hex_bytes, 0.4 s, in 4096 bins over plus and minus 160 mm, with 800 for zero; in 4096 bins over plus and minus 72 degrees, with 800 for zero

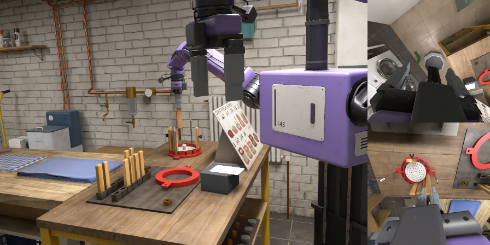R -37 227 1644, 0 100 -1, -16 -1 -99, 11. L 53 58 576, 0 100 0, -46 0 89, 94. Base. Camera 494, -1 19 98, 100 6 0

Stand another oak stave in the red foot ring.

82C7EF90B800800800FFF800800800800800800000800800800
